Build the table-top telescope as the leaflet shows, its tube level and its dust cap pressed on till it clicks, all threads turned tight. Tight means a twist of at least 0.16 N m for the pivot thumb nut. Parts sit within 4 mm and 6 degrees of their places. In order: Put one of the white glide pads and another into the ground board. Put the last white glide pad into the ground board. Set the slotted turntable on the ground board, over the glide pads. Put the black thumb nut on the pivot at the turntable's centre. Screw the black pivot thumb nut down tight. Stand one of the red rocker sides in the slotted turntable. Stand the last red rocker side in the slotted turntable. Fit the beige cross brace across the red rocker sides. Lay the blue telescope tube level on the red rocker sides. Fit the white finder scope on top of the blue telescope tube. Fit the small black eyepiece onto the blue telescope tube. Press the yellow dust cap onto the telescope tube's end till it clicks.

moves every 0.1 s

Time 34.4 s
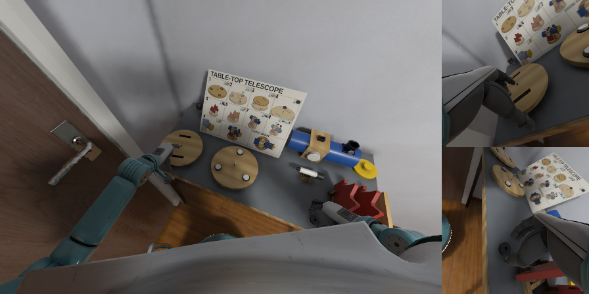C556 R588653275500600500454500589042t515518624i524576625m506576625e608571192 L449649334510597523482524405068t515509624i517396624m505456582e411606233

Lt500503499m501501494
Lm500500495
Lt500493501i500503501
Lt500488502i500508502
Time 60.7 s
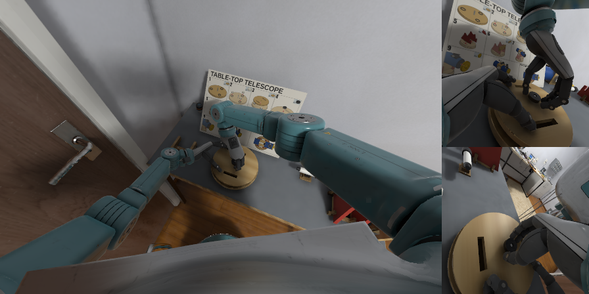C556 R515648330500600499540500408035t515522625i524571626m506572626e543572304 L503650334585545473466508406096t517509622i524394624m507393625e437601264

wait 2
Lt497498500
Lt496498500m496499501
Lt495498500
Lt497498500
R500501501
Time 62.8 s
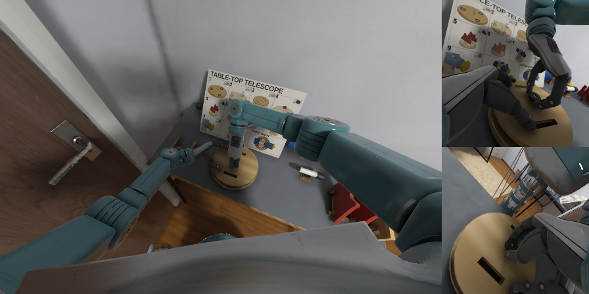C556 R515649330501600501466501406025t514527625i524566625m506566625e560576304 L503650334585545473466508406096t517509622i524394624m506394625e436601264

R500501500500551501500t502514496i499492498
R501501500499552500500m500494498 Lt495498500
R501500500499552500500t503515496 Lt499499500m496500501
R501500501500551501500e545504479 Lt500499500
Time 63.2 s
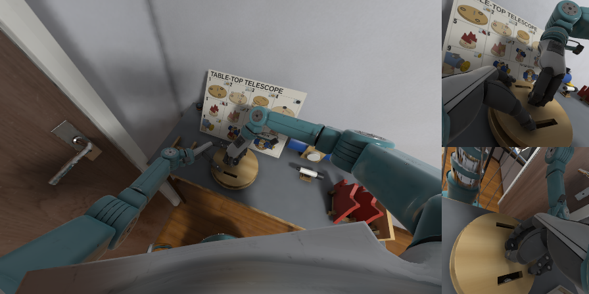C556 R515649330501600500415501448024t514527624i524566625m506566625e583580297 L503650335585545473466508406096t517509622i524394624m506394625e437601264

R501501500500550501500i498492498 Lt495499500
R500501499500548500500e528512473
R500501499500546500500 Lt495499500
R500501499500544500500e510519473 Lm496499500
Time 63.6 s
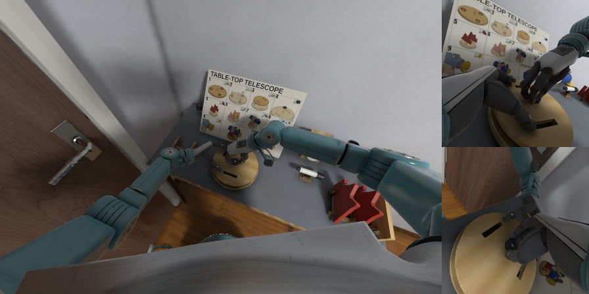C556 R515649330500600500404500527024t514527624i524566626m506566625e596584287 L503650335585545473466508406096t517509623i524394624m506394626e436601264

R500501499500545500500 Lt496498500
R500501499500549500500
R500501500501551499500
R500501500501552499500 Lm496499499
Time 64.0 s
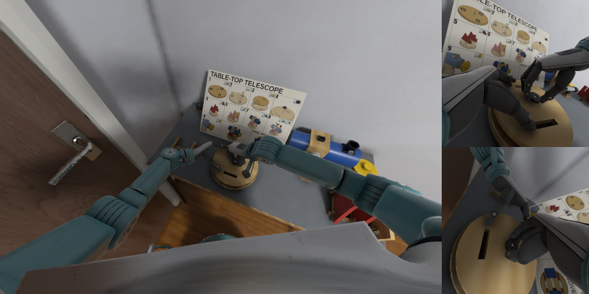C556 R515649330500600500444500583024t514527624i524566626m506566625e592596274 L503650335585545473466508406096t517509623i524394624m506394626e436601264

R500501500500553499500
R500501500500553499500
R500500500500546499500
R499500500500537499500e459510495 Lt496499500
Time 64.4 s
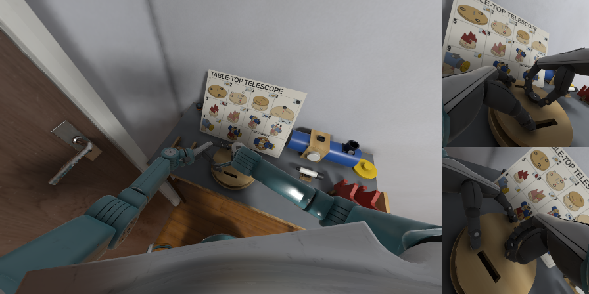C556 R515649330499600500514500599024t515527624i524566626m506566625e574607265 L503650335585545473466508406096t517509623i524394624m506393625e437601264

R499500500500524498500
hold
R500500500500502499500 Lt498499500m497499500
hold
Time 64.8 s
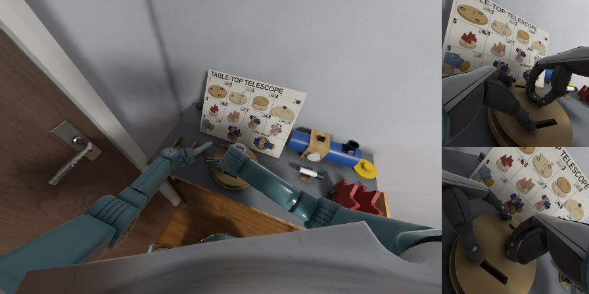C556 R515649330500600500535500594024t515527624i524566626m506566625e567608265 L503650335585545472466508406096t517509623i524394624m506394625e437601265

Rt503513497 Lt496499500
Rt501506499i499496499m500497499 Lt498499500m497499501
Rt500499500i500501500m500501500 Lt497499500
Rt500499500 Lt495499499
Rt500499500i500502500m500502500 Lt498499500
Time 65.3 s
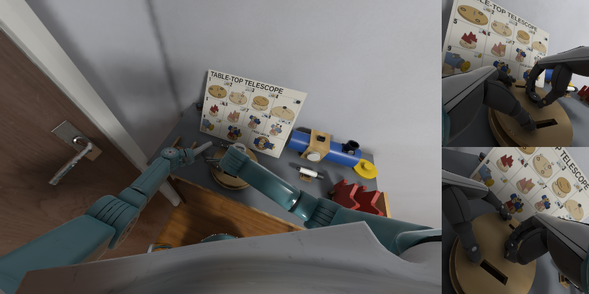C556 R515649330500600500535500594028t515525625i524568626m506568626e567608265 L503650335585545473466508406096t517509623i524394624m506394626e437601264

R500500500500491500500t500498500i500502500m500502500 Lt497499500
R500500501500478500500t500496500i500504500m500504500 Lt495499500
R501501501499465500500t500497500i500503500 Lt496498500
R500501501499455500500e547483513 Lm496499499
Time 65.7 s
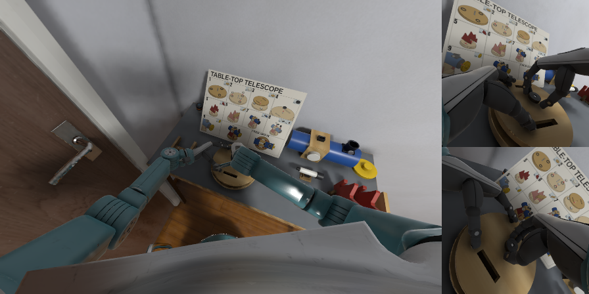C556 R515649330501600500497500600034t515522625i524572626m506571626e576606266 L503650335585545473466508406096t517509623i524394624m507394626e437601264

R500500501500450501500 Lt496498500
R501500501500448501500 Lt495498500
R500500501499448501500i500499500 Lt496498500
R500500501499449500500 Lt495498500
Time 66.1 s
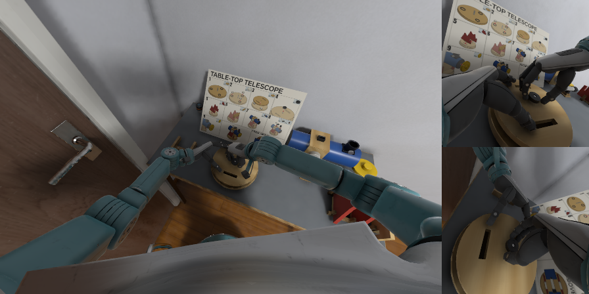C556 R515649330501600500428501570035t515522625i524572626m506572626e593594276 L503650335585545473466508406096t517509623i524394624m506393625e436601264

R501500501499451500500 Lt496498500
R501500502499453501500 Lt498499500
R501500503500455501500e492476529
R500499502500455501500 Lt496499500
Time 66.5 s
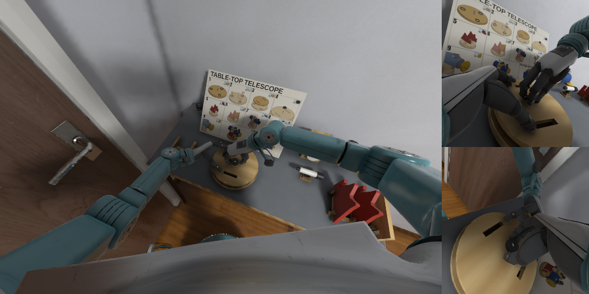C556 R515649330501600501400501508035t515522625i524571626m506572626e595582289 L503650335585545473466508406096t517509623i524394624m506393625e437601265

R499499502499455500500
R498500501499452500500
R498500500500449501500 Lm497499501
R499500500500448501500 Lt500499500
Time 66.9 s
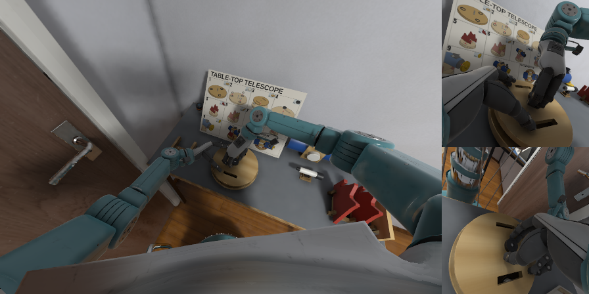C556 R515649330499600500420500440035t515522625i524571626m506572626e580580298 L503650335585545473466508406096t517509623i524394624m506394625e437601265

R500500500500448500500 Lt497499500
R499500500500449499500e444485517 Lt495499500
R500501500501449499500 Lt497499500
R500500501501448499500 Lt495499500
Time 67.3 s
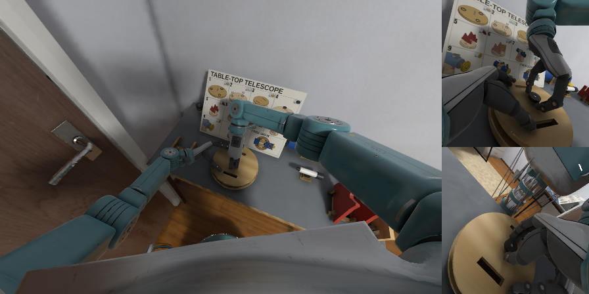C556 R515649330499600500475500403035t515522625i524571626m506572626e558575305 L503650335585545473466508406096t517509623i524394624m507394626e437601264

R500500500501450499500 Lt496499499m496499499
R500500501501458499500
R501501501500468499500 Lt497499499
R500501501500482499500 Lt495498500
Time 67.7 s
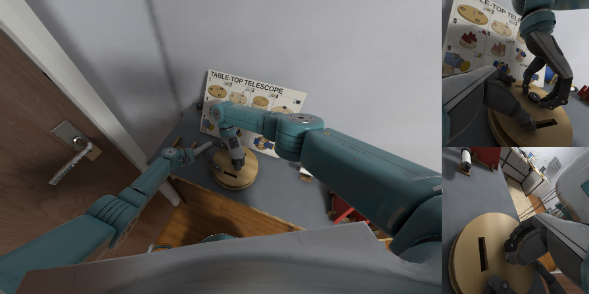C556 R515649330499600500536500407035t515522625i524571626m506572626e543572304 L503650335585545473466508406096t517509622i524394624m506393625e437601265

Lt497498500
Lt495498500
Lt497498500
Lt496498500
Lt498498500
Lt496498500
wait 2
Lt497498501
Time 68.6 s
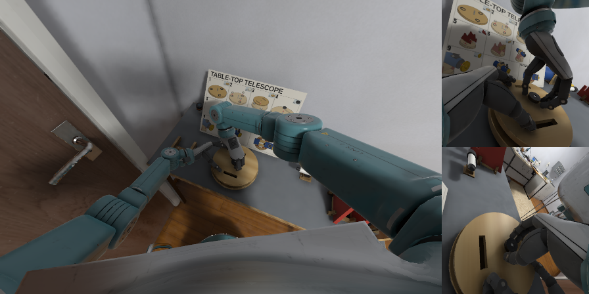C556 R514649330500600500541500409035t515522625i524571626m506572626e542572304 L503650335585545473466508406096t517509622i524394624m506393625e437601265

Lt500499501
Lt495498500m497500501
Rt500502500i500497500m500498500 Lt496498500
R500500500t500506500i500493500m500494500 Lt495498500
hold
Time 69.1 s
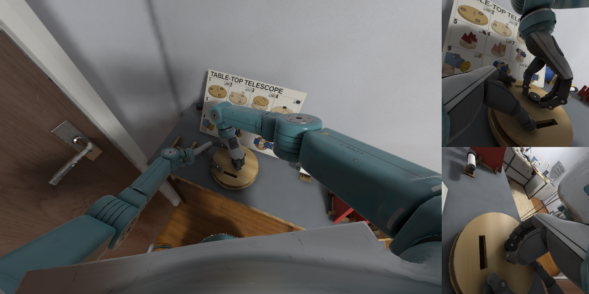C556 R514649330500600500541500409030t515524625i524568626m506569626e542572304 L503650335585545473466508406096t517509623i524394624m506394626e437601264

Rt500505500i500498500m500494500
Rt501500500m500494500
R500500501500509500500t501505499i499494499m500498499
R500500501500522500500t501511498i499492498m500496498
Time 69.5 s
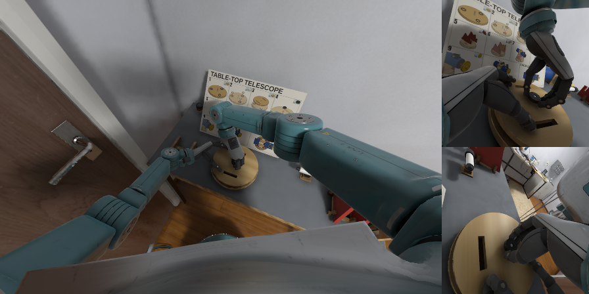C556 R514649330500600500536500407026t515525625i524567626m506565626e543572304 L503650335585545473466508406096t517509623i524394624m506394626e437601264

R500501501500535500500t501514497i499491498m500495497e523501505 Lt497499500m496500500
R500501501500545500500t502512497i499492498 Lt495499499
R501500501500550500500 Lt498499500m496500499
R501500501500551501500t503513497i498492498 Lt497499500
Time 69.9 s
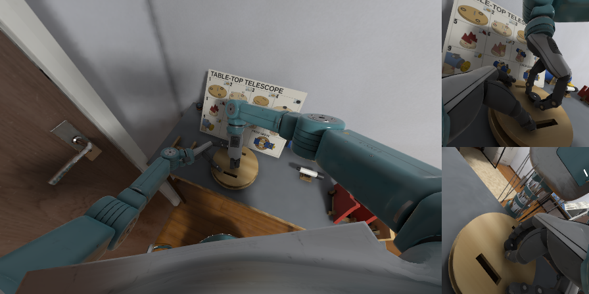C556 R514649330501600500475500403024t514526625i525566626m506565625e557574305 L503650335585545473466508406096t517509623i524394624m506394625e436601264

R501501501500551501500t503515496i498491497m500494498 Lt495498500
R501500501500552501500t503516496e556509484 Lt495498500
R502500500500552500500
R502501500500551500500
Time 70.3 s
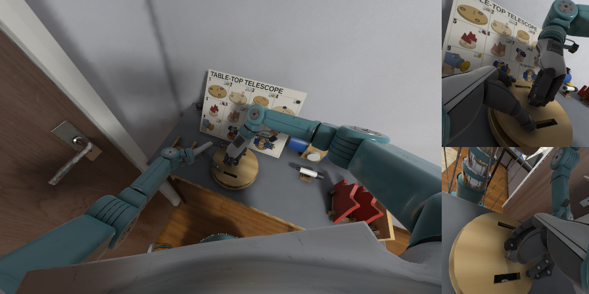C556 R515649331501600500420501440024t514527624i524566626m506565625e580578299 L503650335585545473466508406096t517509623i524394624m506393625e437601264

R501501500500550501500t504515496
R501501499500548501500 Lm497500501
R501501499500546501500e526511475
R501501498500544500500
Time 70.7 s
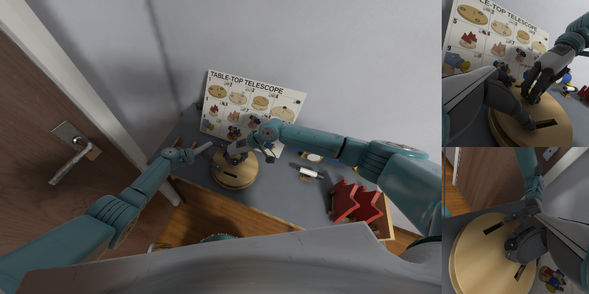C556 R515649331501600500400501509024t513527624i524566626m506566625e595581290 L503650335585545473466508406096t517509623i524394624m506394625e437601264

R500500498500544500500e508522472
R500501498500547500500
R499500498501550500500
R499500499501551500500
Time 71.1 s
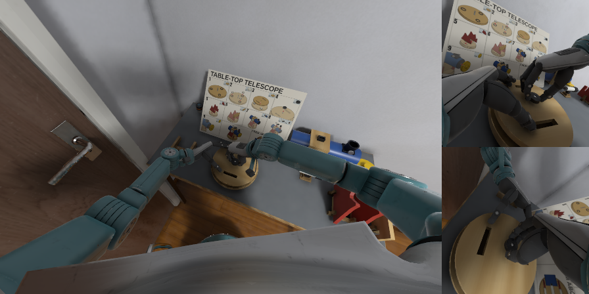C556 R515649330500600499435501576024t513527624i524566626m506566626e594592278 L503650335585545473466508406096t517509623i524394624m507394625e436601264

R499500499501552500500t506514496i498490497m500492497
R499500499501552499500
R499500499500550499500e452523485
R498500499500543499500
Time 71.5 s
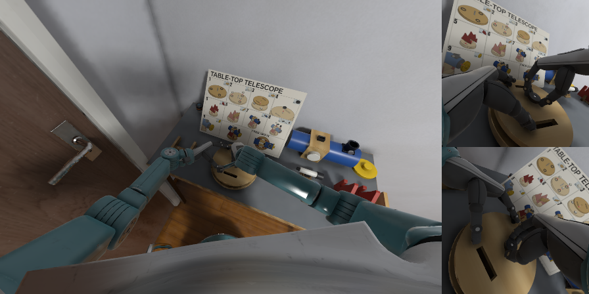C556 R515649330499600499505501600024t515527624i524566626m506565625e578605268 L503650335585545473466508406096t517509623i524394624m507394625e436601264

R498500499500533499500
R498500499500518499500
hold
hold
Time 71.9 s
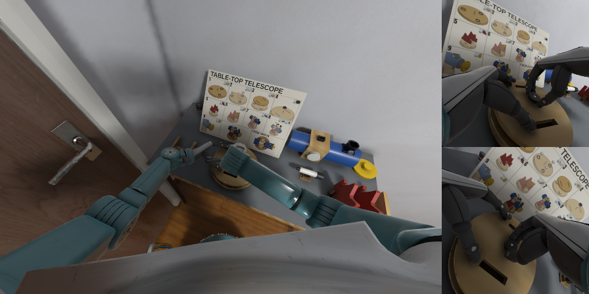C556 R515649330500600500535500594024t515526624i524566626m506565625e568607267 L503650335585545473466508406096t517509623i524394624m506394626e437601264

R498500499500500500500t502511498i499493499m500496499
Rt501503500i500498500m500499500 Lm496499500
Rt500499500i500501500m500501500
R498500500500497500500t500499500
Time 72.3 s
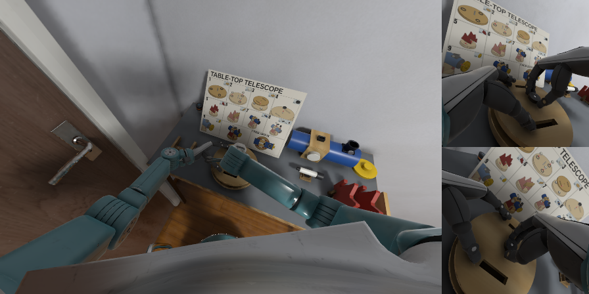C556 R515649330500600500536500593026t515526625i525568626m506566626e568607267 L503650335585545473466508406096t517509623i524394624m506394625e436601264

R499500500500486499500t500498499i500501499m500501499
R499501501500474499500t500498500i500502500m500502500
R500501501500462500500t500497500i500503500m500503500e541487510 Lm496500499
R500500501500453500500
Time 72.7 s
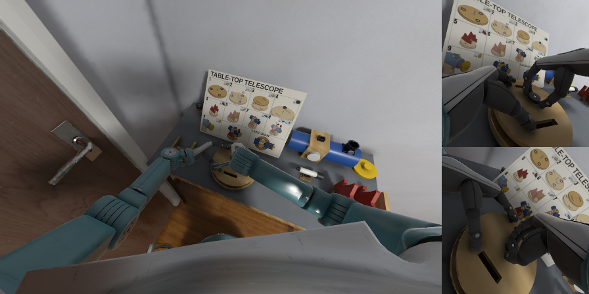C556 R515649330500600500501500600031t515523624i524570626m506569626e578604269 L503650335585545473466508406096t517509623i524394624m506393625e437601264

R501500501499449500500m500502500
R500500500499448500500
R500501500499448501500 Lt496499500
R501501501499449501500 Lt495499500m497500501
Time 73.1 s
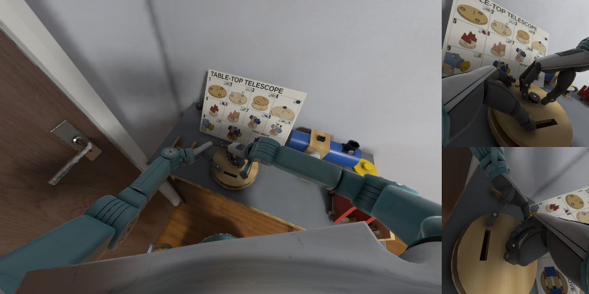C556 R515649330501600500431501572034t515522624i524572626m506571626e594592278 L503650335585545473466508406096t517509623i524394624m506393624e436601264

R501500502500452501500 Lt496499500
R501499503500455501500
R501500503500456500500e489478528 Lt497499499
R499500502500456500500 Lt495499499
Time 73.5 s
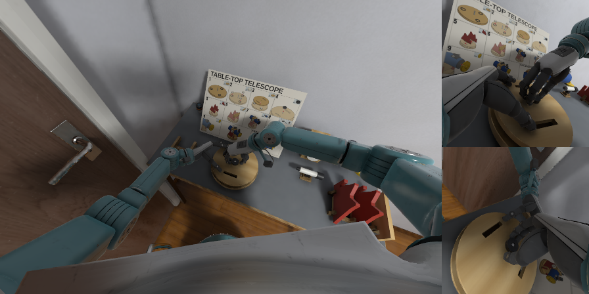C556 R515649330501600500401501512034t515522624i524572626m506571626e595580290 L503650335585545473466508406096t517509623i524394624m506394625e436601264

R499500501500455500500 Lt496499500
R498499500499451500500 Lt500499500
R499499501499449500500 Lt495498500
R499500501500448500500 Lt496498500
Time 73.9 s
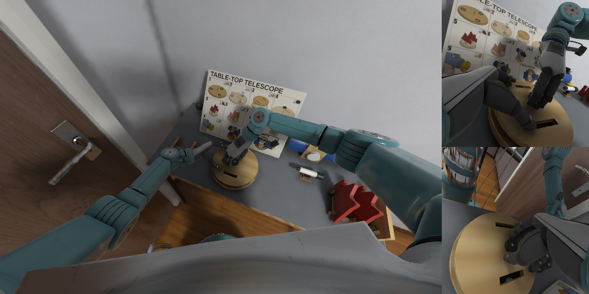C556 R515649331500600500417500445034t515522624i524572626m506571626e580579299 L503650335585545473466508406096t518509623i524394624m507394625e436601264

R499501500500448500500 Lt495498500
R499500499500448499500e442486515 Lt497499500
R499500500500448499500 Lt495499500
R500500501501448499500
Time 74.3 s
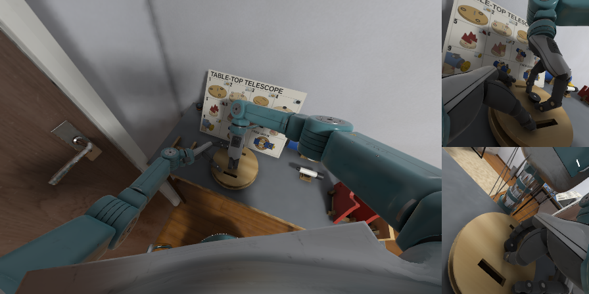C556 R514649330499600500470500405034t515522624i524572626m506571626e556574305 L503650335585545473466508406096t517509623i524394624m507394625e437601264

R500501500501452499500
R501501500500459499500 Lt496499500
R501500500500470499500 Lt496499499
R500500501501485499500 Lt495499499
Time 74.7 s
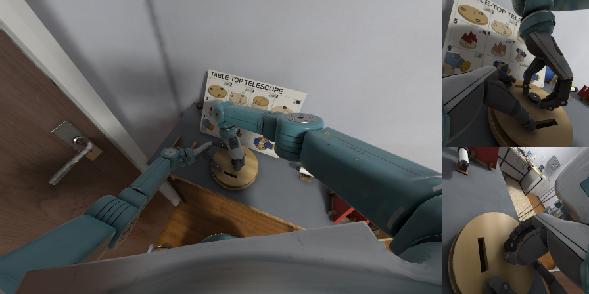C556 R514649330499600499538500407034t515522624i524572626m506571626e542572304 L503650335585545473466508406096t517509623i524394624m507394625e437601265

Lt496499500
R500501500 Lt496498500
hold
hold
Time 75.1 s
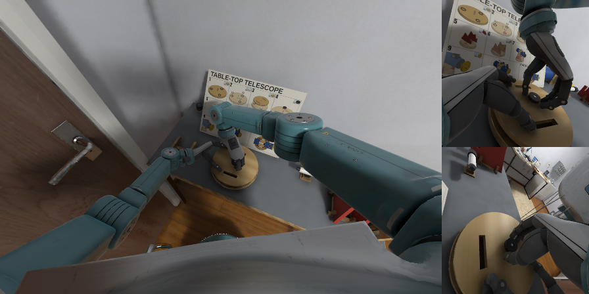C556 R514649330500600500541500409034t515522624i524572626m506571626e542572304 L503650335585545473466508406096t517509623i524394624m506394625e437601264

Rt500505500i499494500m500495500
Ri499493500m500494500
Rt500505500i500493500m500494500
R500500500500502500500t500499500i500498499m500494499 Lt495498500
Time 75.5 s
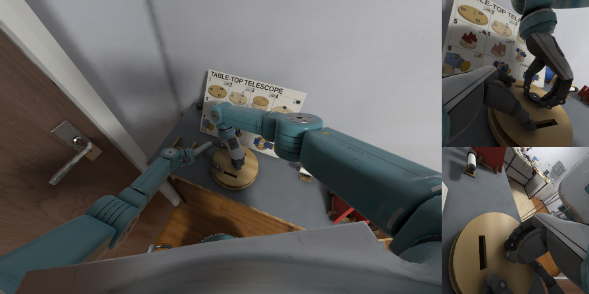C556 R514649330500600500541500409026t515525625i524567626m506566626e542572304 L503650335585545473466508406096t517509622i524394624m506393625e437601264

R500500501500513500500t501503499i500496499m500498499
R500500501500526500500t501510498i499494498m500497498e511499504 Lt496499500
R500500501500538500500t502515497i499491498m500495498 Lt497499500
R500500501500547500500
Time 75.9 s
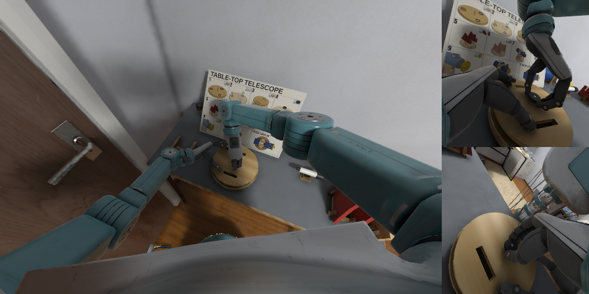C556 R515649330501600501507501400025t515526624i525566626m507565625e548572305 L503650335585545473466508406096t517509623i524394624m507394625e437601264

R500500501500551501500i498492498m499494498 Lt495499500
R501500501500551501500e556509495 Lt500499500m496500500
R501500501499551501500t502514496
R501500501499551501500i499491497 Lt499499500
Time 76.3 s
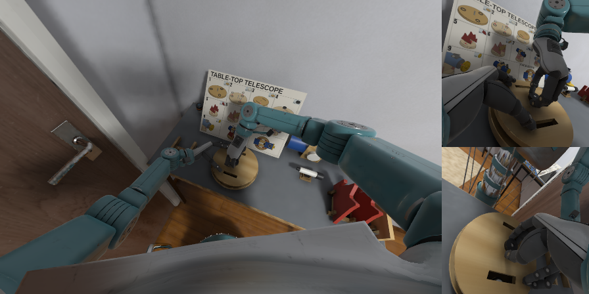C556 R515649330500600500429500429024t514527624i524566626m506565625e571576303 L503651335585545473466508406096t518508623i524394624m506393625e437601264

R501501500500552500500 Lt499500500
R501500500500551500500e548502480
R501500500500549500500
R501501500500546500500
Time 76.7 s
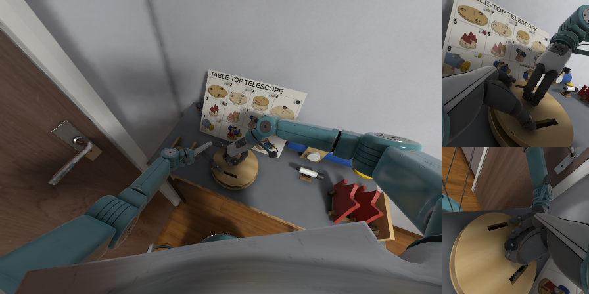C556 R515649330501600500401501488024t514527624i525566625m506565625e591578295 L503650335585545473466508406096t518509623i524394624m506394625e437601264

R500501499500544501500e522513475
R500500498500544501500e512531464
R500500499500546500500e502537461
R500501499501549499500
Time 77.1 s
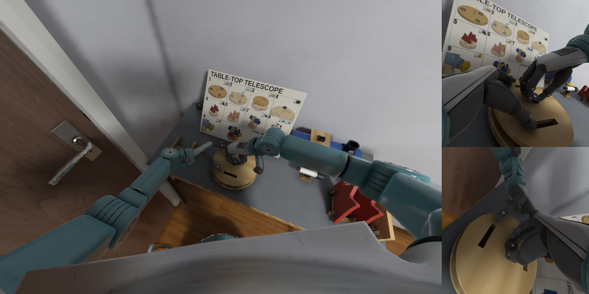C556 R515649330500600499414500552024t513527624i525566625m506566626e596588282 L503650335585545473466508406096t518509623i524394624m506394625e437601264

R500501499501551499500t505513497i498492498m500492497
R500500500501552500500
R500500500501552500500 Lt499500500
R499500499500553499500
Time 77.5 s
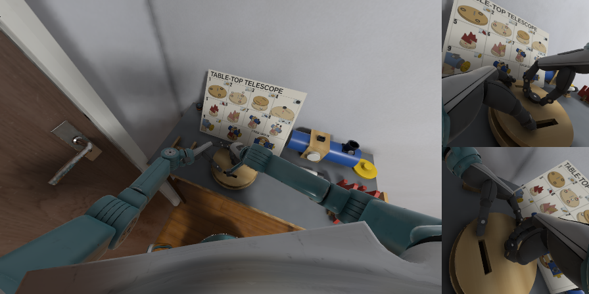C556 R515649330499600500483500599024t515527624i524566626m506565625e585602269 L503650335585545473466508406096t518509623i524394624m506394625e437601264

R499500499500549499500e450520487 Lt495500499
R499500499500540499500 Lt494500499
R499500499500528498500e471505501
R499500499500514498500 Lt495499500
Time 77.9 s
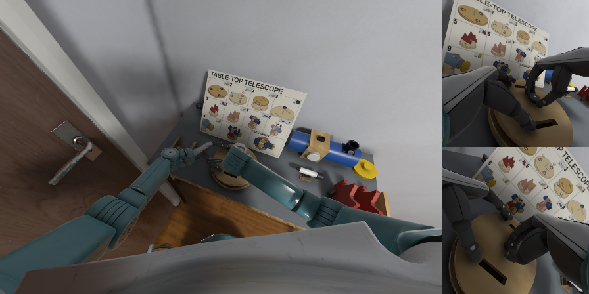C556 R515649330499600500532500595024t516527624i524566626m506565625e569608266 L503650335585545473466508406096t517509622i524394624m506394625e437601264

Lt496498500
Lt498498500
Lt495498500
Rt500508499i499495499m500497499 Lt496498500
Rt500501500i500499500m500499500 Lt495498500
Rt500499500i500501500m500501500 Lt496498500
Rt500498500i500501500m500501500 Lt497499500
